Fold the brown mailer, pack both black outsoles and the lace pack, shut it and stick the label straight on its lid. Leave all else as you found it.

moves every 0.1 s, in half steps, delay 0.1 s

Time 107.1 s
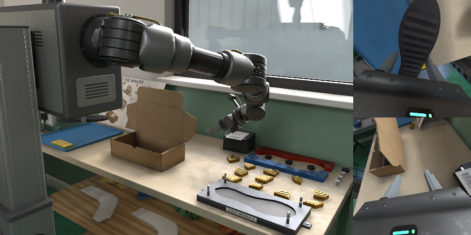C515 R540602572434557548560501580060e555531486 L395607628500600500519500402073e344508618

L565498447500540500500e557494518
L566496449501540498500e562494515
L564498449500540500500
L565498447500540500500
L569498446500542500500
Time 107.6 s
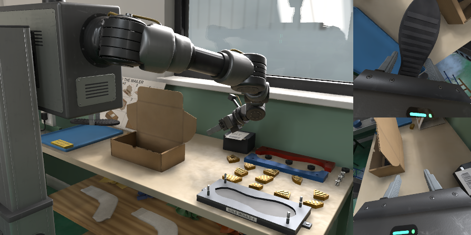C515 R540602572434557548560501580060e555531486 L411607615500600500484500401073e360507622

L572498445498540499500
L582498439498538499500e597500503
L590498438500534500500e614498498
L597498438501528498500e616502490
L601500439501522498500e614504485
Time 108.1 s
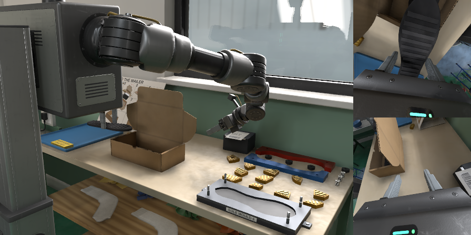C515 R540602572434557548560501580060e555531486 L433607600500600500454500411073e386507623

L599502443500516500500e615506479
L601502443500512500500e616504469
L601502443500510500500
L597502444500510500500
L589510450501510498500
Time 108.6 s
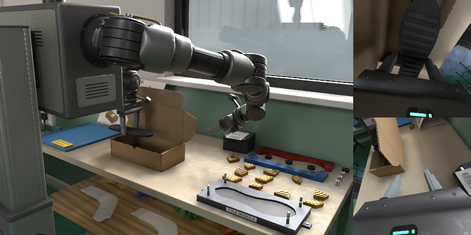C515 R541602572434557548560501580060e555531486 L458608586499600500444500417073e414509614

L573518460501508498500
L548516473
L525508487
hold
L501500498
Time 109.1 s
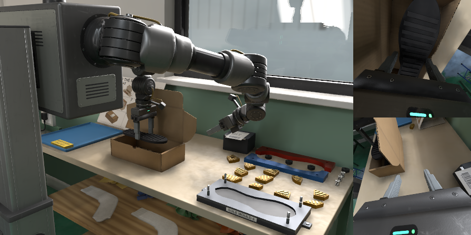C515 R541602572434557548560501580060e555531486 L470611580500600500441500419073e425513608

L498498499500502500500
hold
L500498500
hold
L500516500
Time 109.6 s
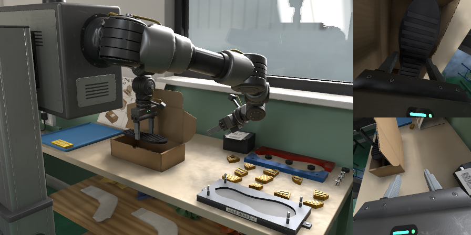C515 R541602572434557548560501580060e555531486 L470611579500600500440500420073e425513608

L500546500
L498570499e507550490
L499578502e508552488
L500566500e505544489
L498546499e502532492
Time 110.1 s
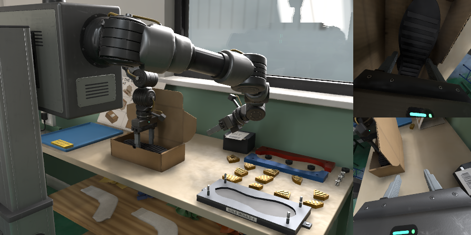C515 R541602572434557548560501580060e555531485 L470627580500600500440500420073e427524606

L500526500e502520494
L500516500e501512496
L498512499500500500517e501508498
L500504500
hold
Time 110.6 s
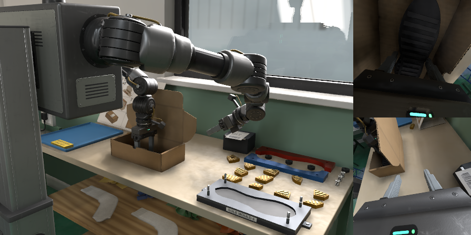C515 R540602572434557548560501580060e555531485 L470632580500600500440500420085e427527605

hold
hold
hold
L498456499
L498412499
L492388504
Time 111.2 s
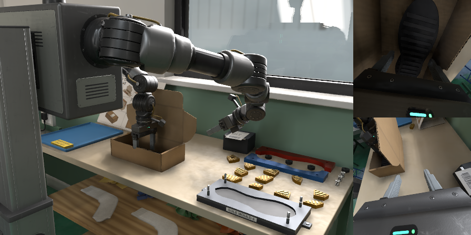C515 R541602572434557548560501580060e555531485 L470623580500600500440500420090e426521607

L477396507500500500493e476424524
L444430518e449444535
L413466532499500502487e422470543
Re497500501 L392490538499502502500e404486546
L391492540500502500495e399486542
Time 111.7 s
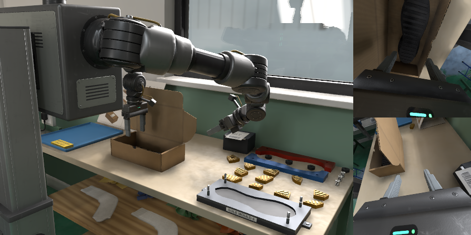C515 R541602572434557548560501580060e555531486 L455608585500600500440500420077e411509616

L388496537e393490540
L393492536499502502496e391492529
L393496536499502502500e388494524
L392498538e383494518
L391502540e377498510
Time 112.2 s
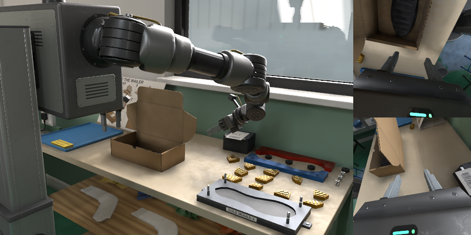C515 R541602572434557548560501580060e555531486 L427607594500600500439500421068e383507623

L392504538500502500500e376498501
L392506538
L394506536500502500497
L395508534500502500497
L393510536e368516461
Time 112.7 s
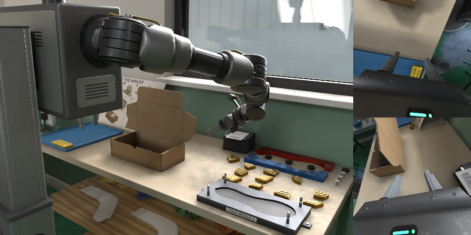C515 R541602572434557548560501580060e555531486 L400609604501600500437500422065e350508620

L392510538e372516454
L389512539499502502500
L397524535
L408536532
L437562520
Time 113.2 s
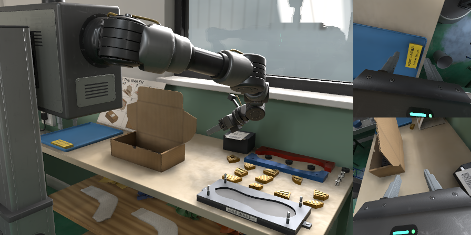C515 R540602572434557548560501580060e555531486 L374614613500600499436500423065e322512608

L469576511
L491562503
L499534502
hold
hold
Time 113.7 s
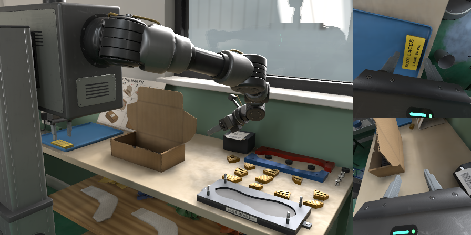C515 R541602572434557548560501580060e555531486 L369626614500600499436499423065e324516609

hold
L500500500
hold
L499504502494498505496
L499508504483496516500
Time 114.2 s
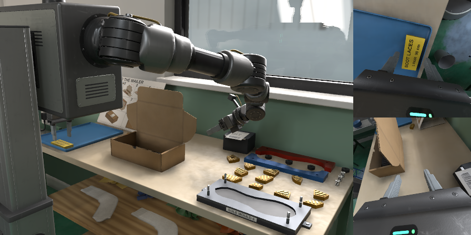C515 R540602572434557548560501580060e555531486 L369626614499600498437498423065e324516609

L499514504478496516500
L501520504486496510500
L499526502
L498526499
L497520497
